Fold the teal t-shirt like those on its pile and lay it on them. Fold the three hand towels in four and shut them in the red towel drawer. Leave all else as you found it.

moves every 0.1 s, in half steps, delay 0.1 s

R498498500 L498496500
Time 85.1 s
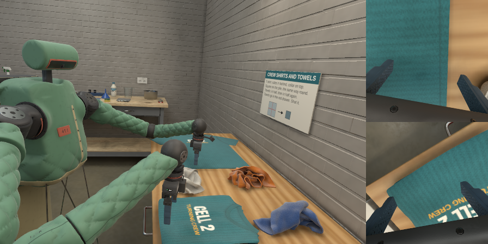C514 R497621414500600500514500599110e412601329 L529636559500600500486500401110e445620645

R498494500 L498494500
R498484500e507492505 L498486500e507492491
R498472500e505478505 L498472500e505478491
R498460500e505466505 L498458500e505464491
R498450500e507458505 L498450498e507458491
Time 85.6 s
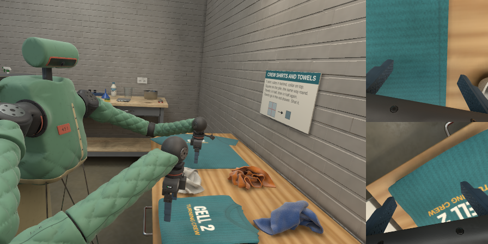C514 R497618414500600500514500599110e412599329 L529633559500600500486500401110e445617645

R498442498e509456505 L498442498e511456490
R498446498e509458505 L498446500e509458491
R498450500e507460507 L498450500e507460491
R498454500e507460507 L498454500e507458491
R498454500e507460505 L498452500e507458491
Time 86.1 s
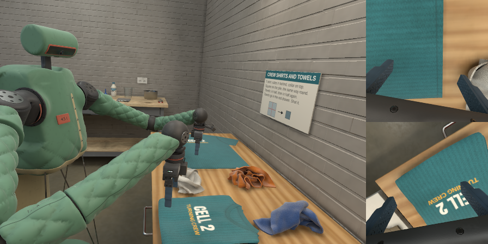C514 R497604414500600500513500599110e412587329 L529619559500600500486500401110e446605645

R498456500e507462505 L498454500e507460491
R498454500e507462505 L498454498e507460491
R498454500e507460505 L498454498e507460491
R498456500e507462505 L498456500e507462491
R498458500e507464505 L498458500e507464491
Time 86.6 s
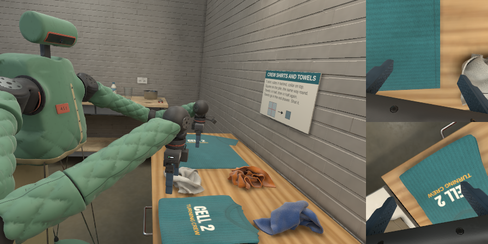C514 R497593414500600500513500599110e412575329 L529608559500600500486500401110e446593645

R498456500e507464507 L498456500e507462491
R498454498e507462505 L498454500e507460491
R496454499e507462505 L498454500e507460491
R496460501e505464505 L496458501e507462491
R498468500e505468507 L496468501e503466491
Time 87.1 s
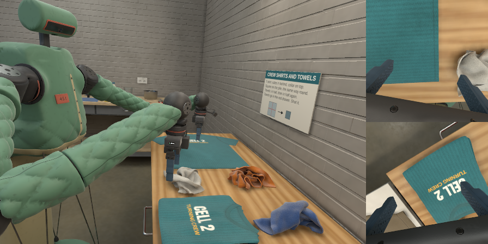C514 R497582414500600500513500599110e412564328 L529597559500600500486500401110e446583645

R498478500e505478507 L498478500e505476491
hold
hold
hold
hold
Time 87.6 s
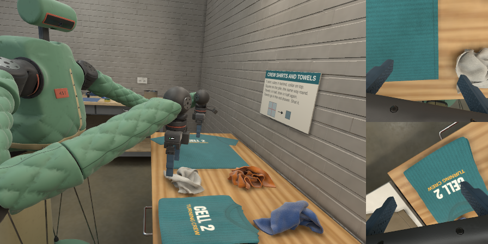C514 R497579414500600500513500599110e411559328 L529594559500600500486500401110e445577646

hold
B500501500
B500506502
B500513505
L499498504 B500521509
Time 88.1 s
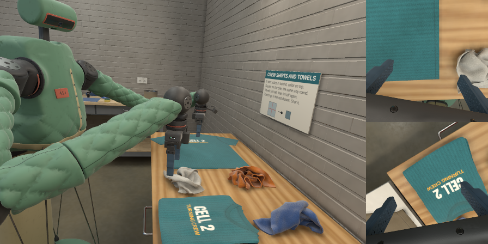C514 R497579416500600500513500599110e412559330 L529594561500600500487500401110e445577647

B500529512
R499494508 B500536514
B500544517
B500549520
B499554522
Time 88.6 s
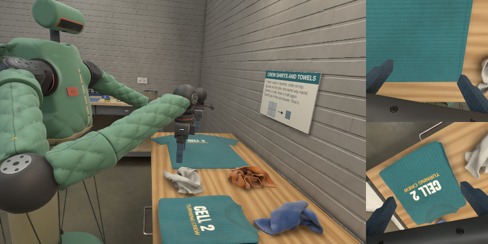C514 R504579443500600500508500600110e422559349 L528594589500600500492500400110e440577668

B499558523
B499560524
B499564526
B499563526
B499564526
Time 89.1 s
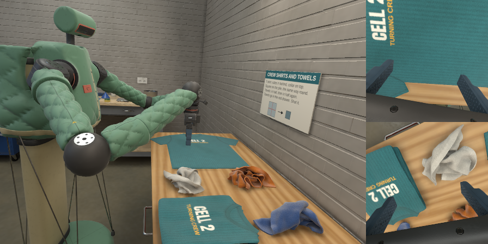C514 R511579488500600500499500600110e437559387 L523594636500600500501500400110e429577706

B500563525
B500562525
B499557523
B499553521
B500547519
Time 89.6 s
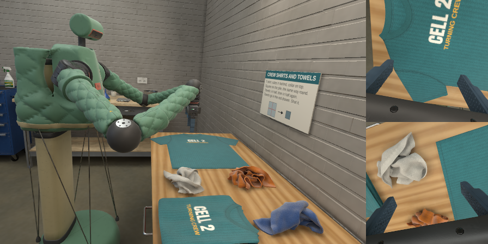C514 R515579536500600499491500600110e450559429 L513594684500600500509500400110e413577746

B500542517
B500535514
B500527511
B500520508
B500512505
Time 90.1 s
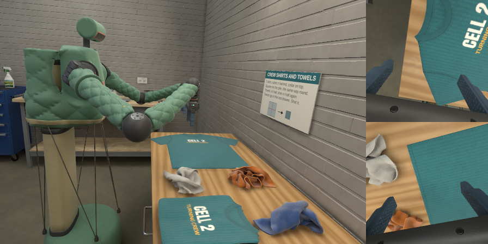C514 R515579564500600499485500599110e456559455 L506594712500600500514500401110e402577770

hold
hold
hold
hold
hold
